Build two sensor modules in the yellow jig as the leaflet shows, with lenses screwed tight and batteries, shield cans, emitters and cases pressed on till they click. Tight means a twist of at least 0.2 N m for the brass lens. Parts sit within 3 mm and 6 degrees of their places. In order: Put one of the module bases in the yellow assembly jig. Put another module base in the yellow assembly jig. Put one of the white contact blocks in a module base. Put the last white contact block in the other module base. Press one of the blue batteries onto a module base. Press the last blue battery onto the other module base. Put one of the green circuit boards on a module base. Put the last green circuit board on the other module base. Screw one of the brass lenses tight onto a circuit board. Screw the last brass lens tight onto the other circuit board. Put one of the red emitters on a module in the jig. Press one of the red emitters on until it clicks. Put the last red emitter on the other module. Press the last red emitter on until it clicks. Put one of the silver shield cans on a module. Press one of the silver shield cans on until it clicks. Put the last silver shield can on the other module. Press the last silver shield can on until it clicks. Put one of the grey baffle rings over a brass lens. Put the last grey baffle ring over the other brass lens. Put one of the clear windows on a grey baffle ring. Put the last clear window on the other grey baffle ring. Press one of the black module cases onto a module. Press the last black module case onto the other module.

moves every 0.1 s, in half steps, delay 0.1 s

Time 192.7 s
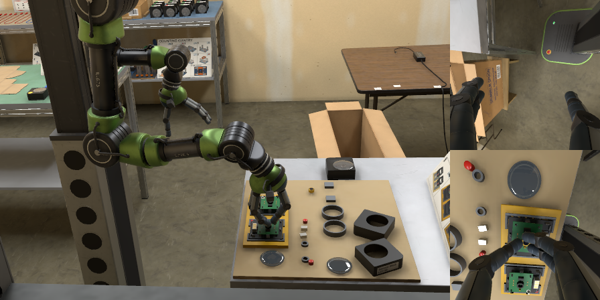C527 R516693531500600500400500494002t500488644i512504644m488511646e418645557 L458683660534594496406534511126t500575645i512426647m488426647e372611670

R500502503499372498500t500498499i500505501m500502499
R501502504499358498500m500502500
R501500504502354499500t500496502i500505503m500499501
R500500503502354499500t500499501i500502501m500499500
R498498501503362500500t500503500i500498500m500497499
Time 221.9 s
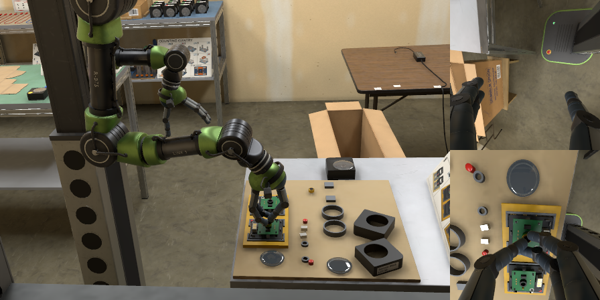C527 R517692533501600498400501497000t500495643i512512646m488498642e416645557 L458683660534594496407534511126t500575645i512426647m488426647e372611670

R498522504503522500500
R498522504503522500500
R497522505503518500500
hold
hold
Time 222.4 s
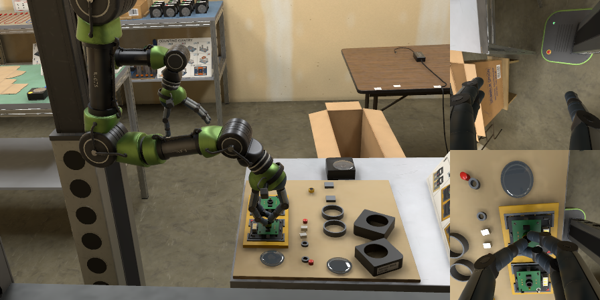C527 R517692532501600498400502508000t500496643i512512646m488498642e416645556 L458683660534594496407534511126t500575645i512426647m488426647e372611670

hold
hold
R497510503501500502500t500526483i500473487
R498500501500500500500t500518489i500480491m500495496
R500498500t500500498i500495497m500509502
Rt500487502i500505500m500518504
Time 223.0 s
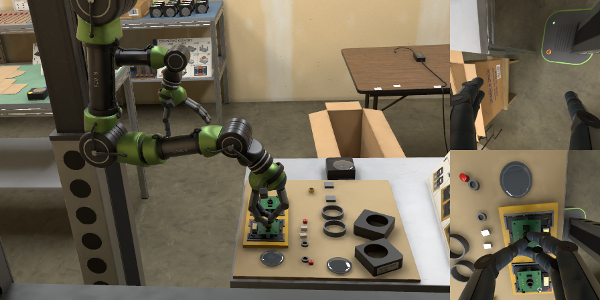C527 R517692532501600498400501509000t500496643i512512646m488499642e416645556 L458683660534594496406534511126t500575645i512426647m488426647e372612670

R500496500t500484502i500507500m500517504
Rt500487503i500509502
R497494500500494500500t500494501i500505501
R497494500500486500500i500501501m500503501
R497494500500472500500
